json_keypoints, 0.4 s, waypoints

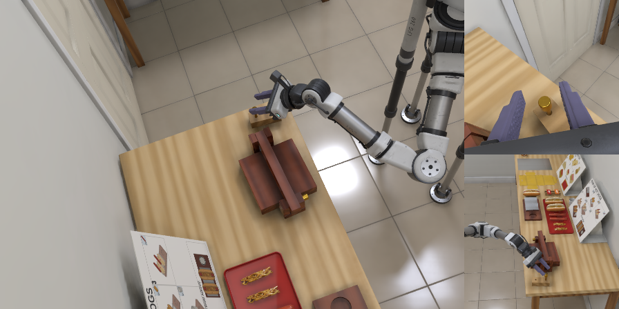R 645 -381 111, 31 -78 -54, -93 -37 0, 44. Base. Camera 1232 269 1456, -27 -39 -88, -64 76 -14
{"arm": {"points": [607.7, -287.6, 176.0, 675.3, -369.0, 110.9, 615.5, -392.9, 110.6]}, "base": [0.0, 0.0, 0.000]}

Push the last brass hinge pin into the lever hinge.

{"arm": {"points": [611.3, -292.1, 152.6, 678.3, -373.6, 87.0, 618.6, -397.4, 87.2]}, "base": [0.0, -0.2, 0.000]}
